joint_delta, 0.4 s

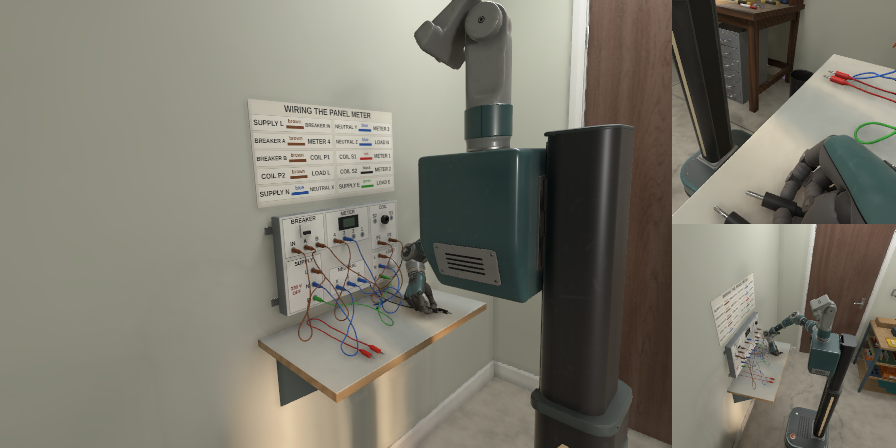R joints 76 55 -116 68 -45 83 86, 387 -316 3, -50 -9 -86, -20 98 1, 0, tips 18 35 106, 19 56 108, 7 44 63, -10 41 57, -21 41 52. Torso joints 720. Base. Camera -235 580 474, 76 -63 -15, -64 -76 -6

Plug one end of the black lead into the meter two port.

R558544491608438488545499t501512494i502488493m500501498r499501498l500501498 B500500500
